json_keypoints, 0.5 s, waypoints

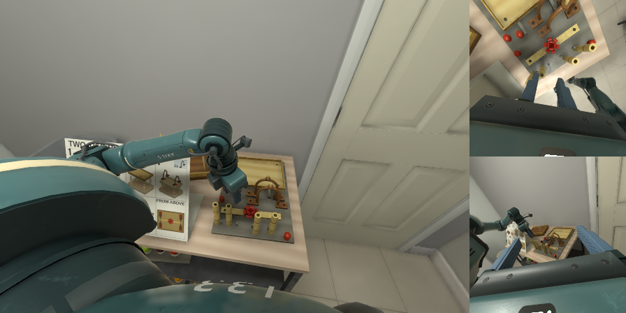R 343 -234 1201, 45 89 -7, 88 -45 -12, 110. L 356 231 1004, 16 -7 -98, -34 -94 1, 35. Base. Head 34 40. Camera 100 48 1410, 63 43 -65, 56 -83 0
{"right": {"points": [289.7, -340.6, 1208.9, 285.8, -204.2, 1208.1, 400.8, -262.9, 1193.0]}, "left": {"points": [337.2, 238.4, 1122.1, 347.1, 204.8, 1004.1, 365.7, 256.4, 1003.7]}, "base": [0.0, 0.0, 0.000], "head": [0.598, 0.704]}

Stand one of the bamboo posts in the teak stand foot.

{"right": {"points": [289.6, -340.5, 1209.0, 285.7, -204.1, 1208.2, 400.7, -262.8, 1193.1]}, "left": {"points": [330.3, 251.2, 1065.0, 340.2, 219.1, 946.6, 357.7, 271.0, 946.7]}, "base": [0.0, -0.1, 0.000], "head": [0.595, 0.703]}
